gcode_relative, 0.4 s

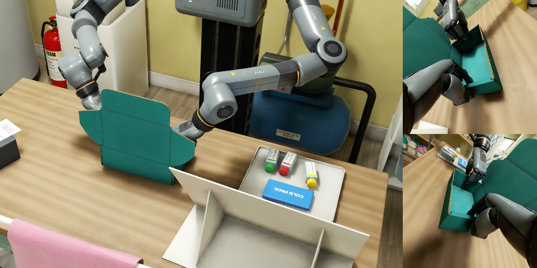R 587 -127 65, 0 8 -100, 35 94 8, 0, tips 12 38 122, 24 54 122, 6 46 64, -14 43 56. L 584 80 50, 2 2 -100, -39 92 1, 0, tips 13 -35 122, 24 -51 122, 6 -45 61, -14 -43 56. Base. Camera 1552 480 1001, -73 -26 -64, -36 93 3

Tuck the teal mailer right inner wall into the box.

T1 G91 G1 X-0.3 Y-0.8 Z-3.6 A-1.0 B-0.3 C0.0 S0.0
T1 M100 (thumb) 1.1 -2.2 1.8
T1 M100 (index) 0.0 1.7 2.0
T2 G91 G1 X0.0 Y-0.3 Z0.0
